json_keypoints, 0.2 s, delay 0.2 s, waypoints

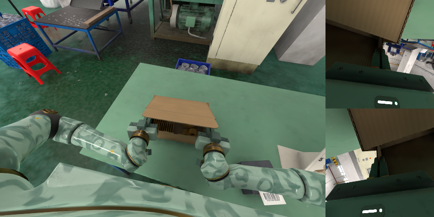R 406 -130 128, 94 0 -34, 2 100 8, 3. L 404 135 128, 94 3 -33, -6 99 -9, 3. Base. Head 11 54. Camera 122 15 609, 57 11 -81, 20 -98 0
{"right": {"points": [293.1, -130.8, 168.8, 405.7, -141.6, 127.0, 406.2, -118.9, 128.8]}, "left": {"points": [290.5, 130.9, 167.3, 403.1, 145.9, 127.1, 404.5, 123.4, 129.0]}, "base": [0.0, 0.0, 0.000], "head": [0.199, 0.951]}

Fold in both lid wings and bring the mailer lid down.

{"right": {"points": [294.5, -131.9, 170.0, 406.0, -142.8, 125.3, 406.6, -119.2, 127.3]}, "left": {"points": [292.3, 131.1, 168.3, 403.5, 153.9, 124.8, 406.1, 116.5, 128.2]}, "base": [0.1, 0.3, 0.001]}
